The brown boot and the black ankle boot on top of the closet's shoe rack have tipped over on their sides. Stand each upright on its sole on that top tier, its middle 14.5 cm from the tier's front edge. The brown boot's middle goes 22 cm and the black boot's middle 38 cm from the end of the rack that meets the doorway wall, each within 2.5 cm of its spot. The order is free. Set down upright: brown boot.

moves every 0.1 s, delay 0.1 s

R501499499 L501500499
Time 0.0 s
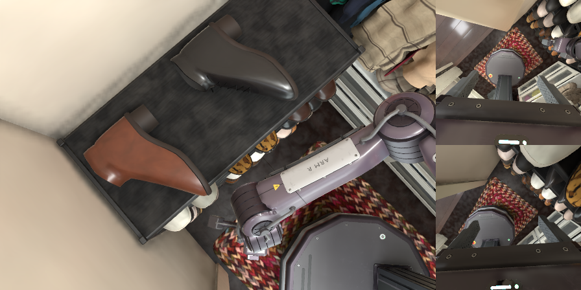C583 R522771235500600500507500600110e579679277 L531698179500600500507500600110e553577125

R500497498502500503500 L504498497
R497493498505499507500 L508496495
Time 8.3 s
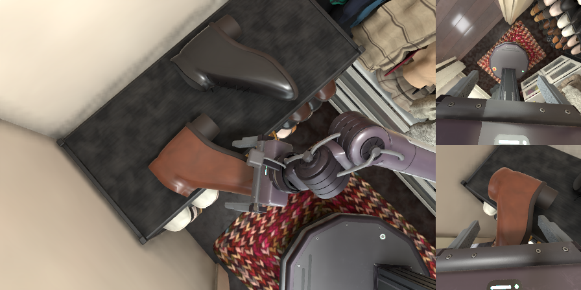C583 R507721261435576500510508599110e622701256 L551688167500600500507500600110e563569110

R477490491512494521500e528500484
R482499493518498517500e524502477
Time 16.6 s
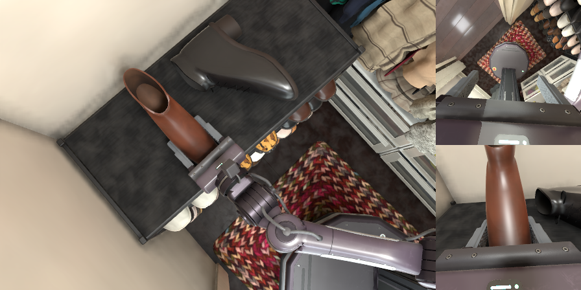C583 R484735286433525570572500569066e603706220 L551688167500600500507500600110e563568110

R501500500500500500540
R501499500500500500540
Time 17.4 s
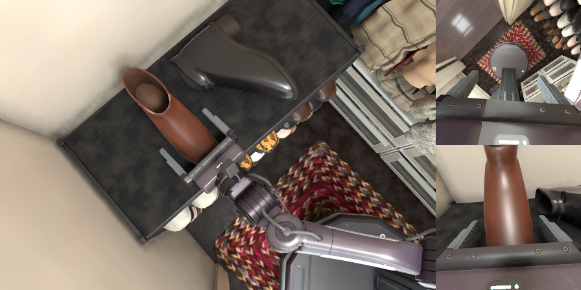C583 R484734285433525570572500569110e603706220 L550688167500600500507500600110e563568110

R521476479e521500491
R524474482498500497500e522500500
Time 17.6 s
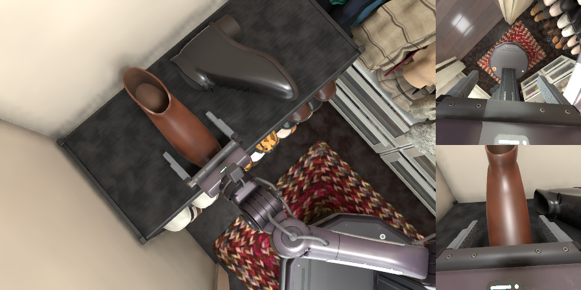C583 R487731282433526570572500569110e607706218 L550688167500600500507500600110e563568110

R524480496495500489500e513500505
R521487512493499483500
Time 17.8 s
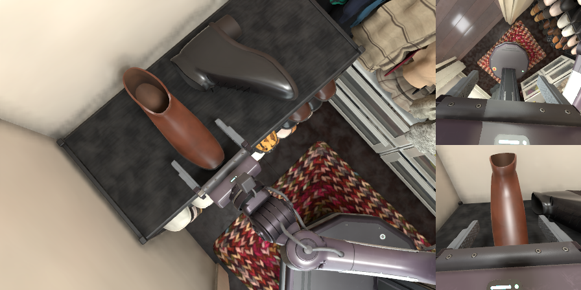C583 R492725278434528569572499569110e613706217 L551688167500600500507500600110e563568110

R518492524490497479500
R517495529488495478500
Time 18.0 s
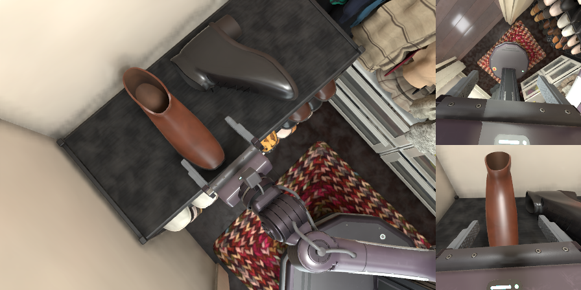C583 R497722280438540567571494570110e614706219 L551688167500600500507500600110e563568110

R519496530487494479500
R522495529486493480500
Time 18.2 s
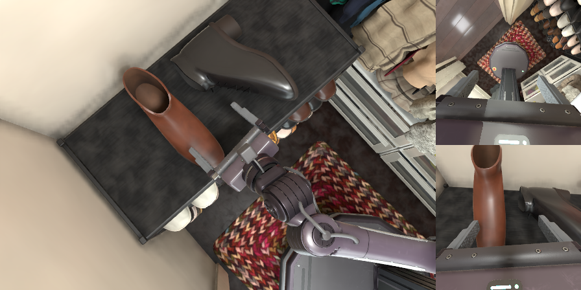C583 R500721287443556561567488573110e610707222 L550688167500600500507500600110e563568110

R523493529486491480500
R525493529485490481500
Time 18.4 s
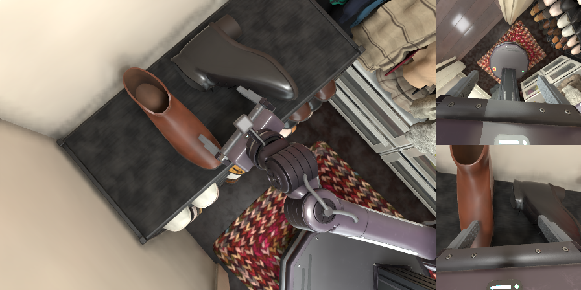C583 R505721293450570551561486578110e606707228 L550688167500600500507500600110e563568110

R527494529484490483500
R527495528484489484500
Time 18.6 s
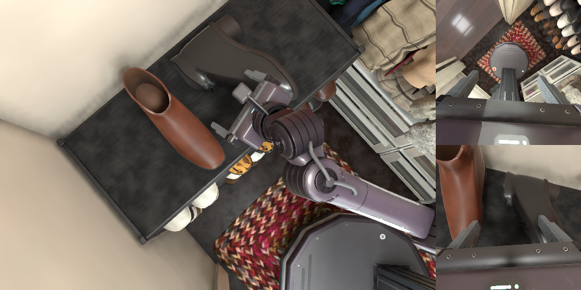C583 R510719300458582539553487584110e602706237 L551688167500600500507500600110e563568110

R525497526486489487500
R521499522489490490500
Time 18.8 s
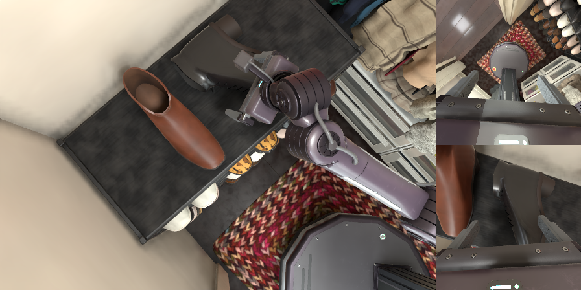C583 R515718305463588529546490588110e597704243 L550688168500600500507500600110e563568110

R517500517492492493500
R512500512495495495500
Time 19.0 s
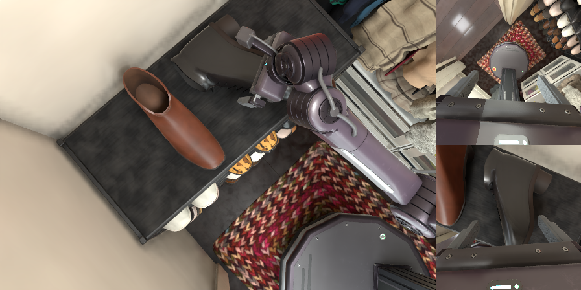C583 R521718312471595514536497593110e593702247 L550688168500600500507500600110e563568110

R507500505
hold
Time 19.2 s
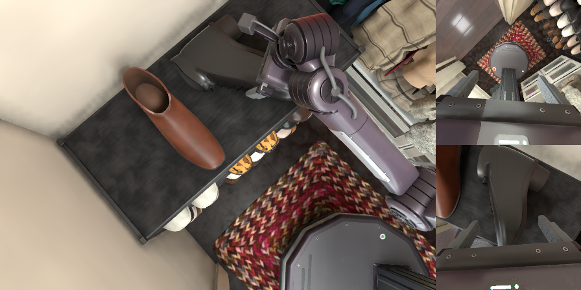C583 R523718315474596509532500595110e591701250 L550688168500600500507500600110e563568110

R501500498500500500500
hold
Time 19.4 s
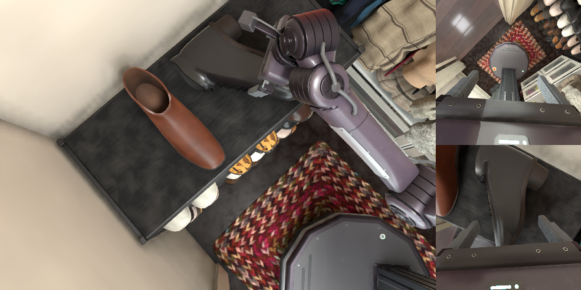C583 R524718316475596509532500595110e591701250 L550688168500600500507500600110e563568109

R500503500
R498512500
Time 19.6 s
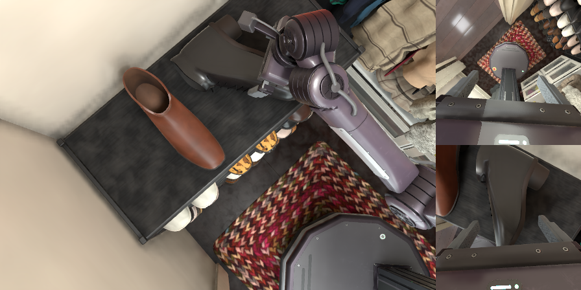C583 R524718315475596508531500595110e591701250 L550688167500600500507500600110e563568109

R496521500
R495528500501500501500
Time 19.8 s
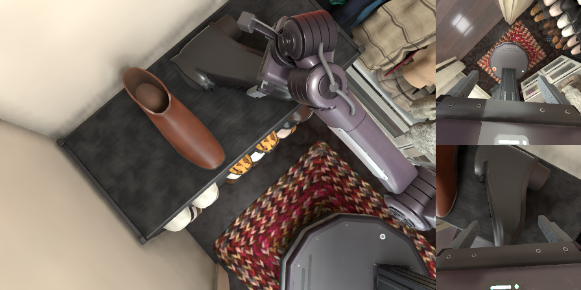C583 R523720316475596508532500595110e590701249 L550688167500600500507500600110e563568110

R494530501
R494527501
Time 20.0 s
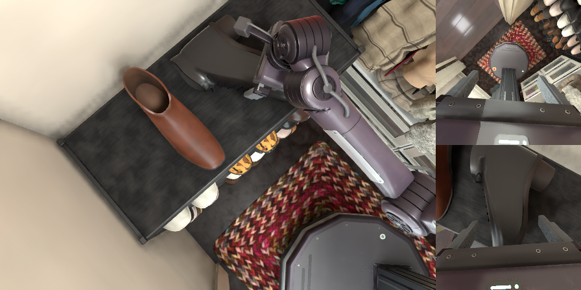C583 R522727316474596509531500595110e589701246 L550688168500600500507500600110e563568110

R495521500
R497515500
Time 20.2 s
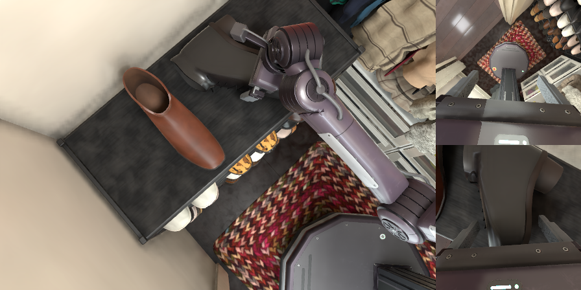C583 R520734317474596509531500595110e587701243 L550688167500600500507500600110e563568110

R498509500
hold
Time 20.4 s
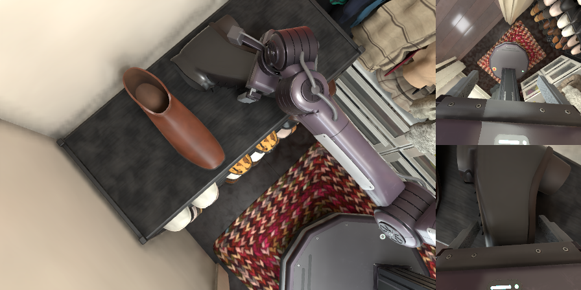C583 R519738317474596509531500595110e586701242 L550688167500600500507500600110e563568110

hold
R501499499
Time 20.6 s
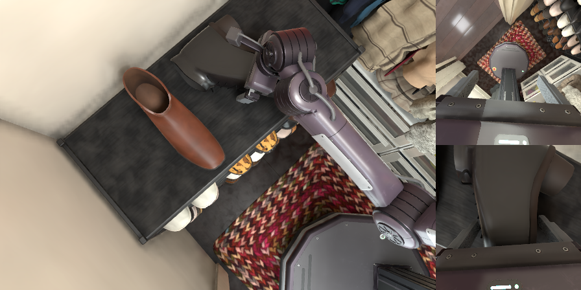C583 R519739317474596509531500595110e585701242 L550688168500600500507500600110e563568110

hold
R501499499500500500460
R501499499500500500460
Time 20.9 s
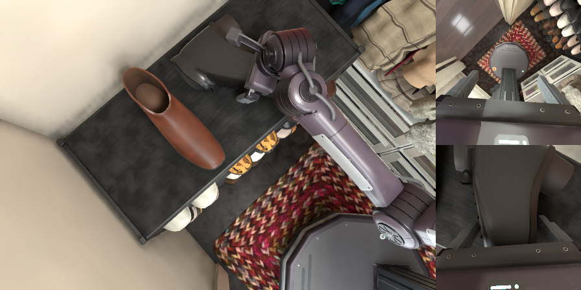C583 R519739317474596509532500595110e585701242 L550688167500600500507500600110e563568110

R501499499500500500460
R501499499500500500460
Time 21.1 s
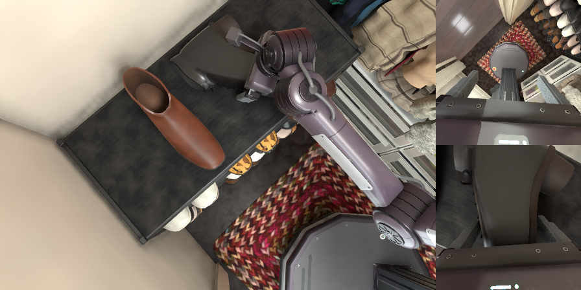C583 R519739317474596509531500595106e585701242 L550688167500600500507500600110e563568110

R501499499500500500460
R501499499500500500490
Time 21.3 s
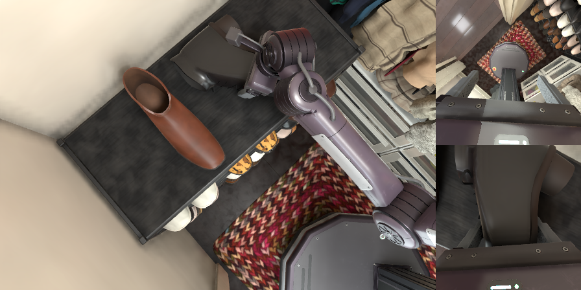C583 R519739317474596509531500595085e585701242 L550688167500600500507500600110e563568110

R503497497500500501490
R509493490500500501490
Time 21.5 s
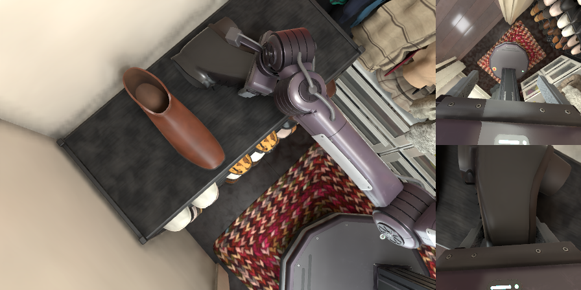C583 R519739317474596509531500595080e585701242 L550688167500600500507500600110e563568110

R515490481500500500490
R522491471500500500490
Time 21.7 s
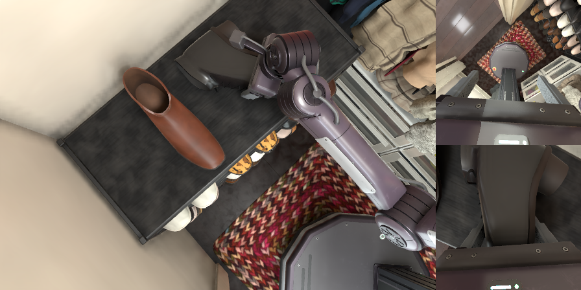C583 R521738314474596508531500595078e587702241 L550688168500600500507500600110e563568110

R526493465500499501490
R527496464500499501490
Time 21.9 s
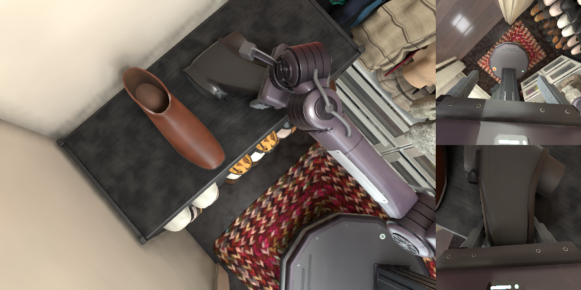C583 R526736308474596508531500595076e593704237 L550688168500600500507500600110e563568109

R524498466500499500490e529506481
R521501471e525504484
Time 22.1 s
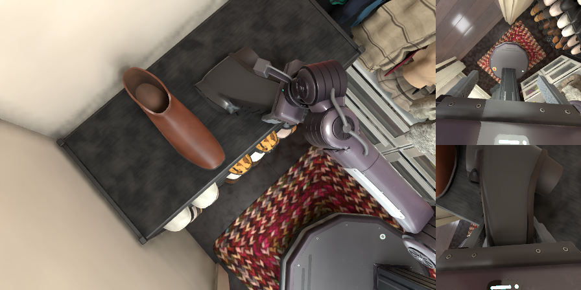C583 R532736300474596508531500595075e600706232 L551688167500600500507500600110e563568109

R517503477500499501500e519501484
R512505483e511500485
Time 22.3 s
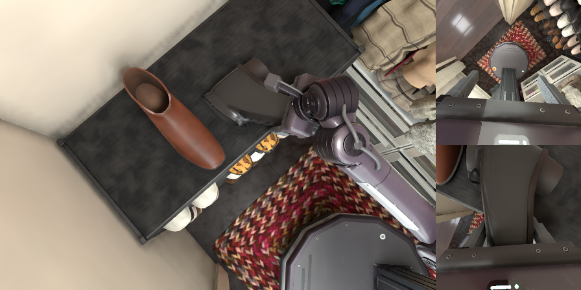C583 R536737294474596508530500595074e606707228 L550688167500600500507500600110e563568109

R507504489
R504502494
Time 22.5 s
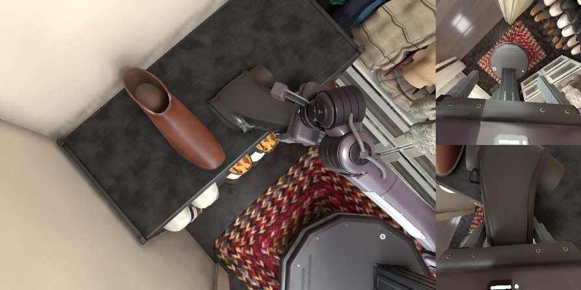C583 R538738291473596508530500595074e609707224 L550688168500600500507500600110e563568110

hold
hold
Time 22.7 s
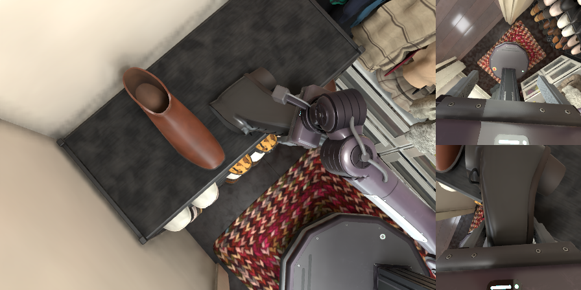C583 R538738290473596508530500595074e610707223 L550688167500600500507500600110e563568110

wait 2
R501500499500500500536
hold
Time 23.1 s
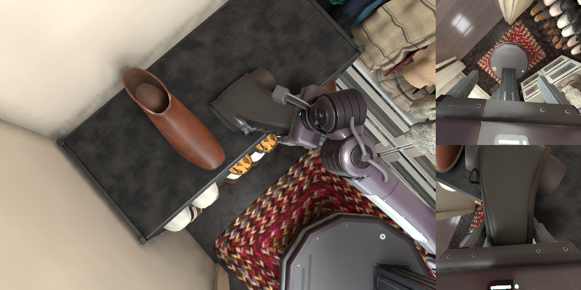C583 R538738290473596508530500595074e610707223 L550688167500600500507500600110e563568110

hold
hold
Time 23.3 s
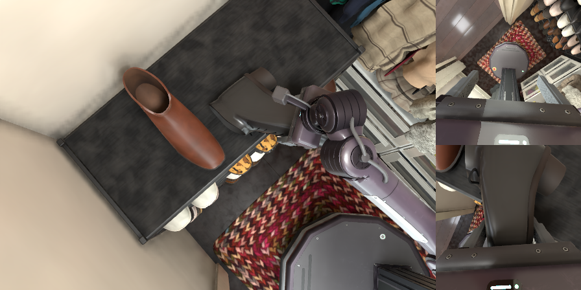C583 R538739290473596509530500595078e610707223 L550688167500600500507500600110e563568110

hold
hold
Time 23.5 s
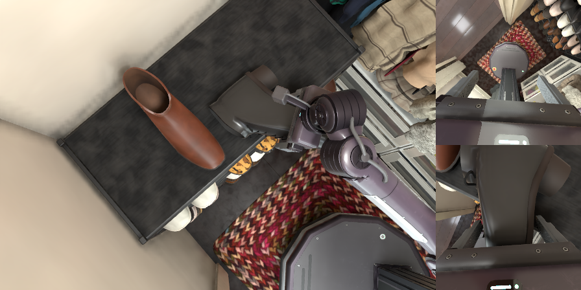C583 R538739290473596508530500595107e610707223 L550688167500600500507500600110e563568110

hold
hold
R502495499
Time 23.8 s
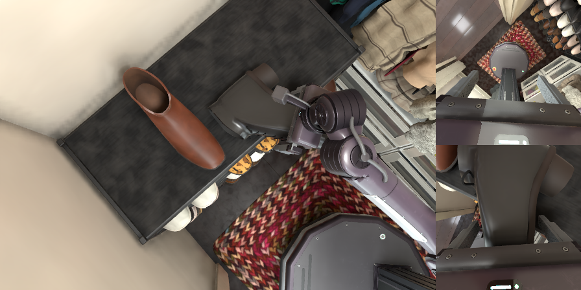C583 R538739290473596508530500595110e610707223 L550688167500600500507500600110e563569110

R505486498
R507477497502499500500
